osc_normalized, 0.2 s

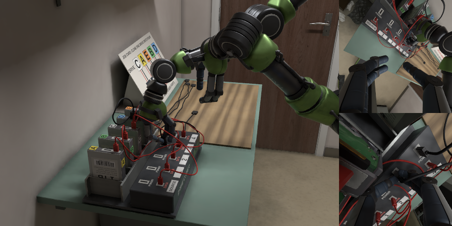R 626 113 93, -18 -14 -97, -63 -75 22, 3, tips 0 -1 142, 12 13 143, -12 25 147. L 470 223 322, 27 -27 -93, 52 -77 37, 31, tips 0 25 145, 12 -23 147, -12 -23 146. Base. Camera 304 1122 690, 25 -87 -43, -96 -27 -2

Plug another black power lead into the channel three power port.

[0.003, 0.000, -0.012, 0.000, 0.000, 0.000, 1.00, 0.000, 0.000, 0.000, 0.000, 0.000, 0.000, 0.000, 0.000, 0.000, 0.000, 0.000, 0.000, 0.000, 0.000, 0.000, 0.50, 0.000, 0.000, 0.000, 0.000, 0.000, 0.000, 0.000, 0.000, 0.000, 0.000, 0.000, 0.000]
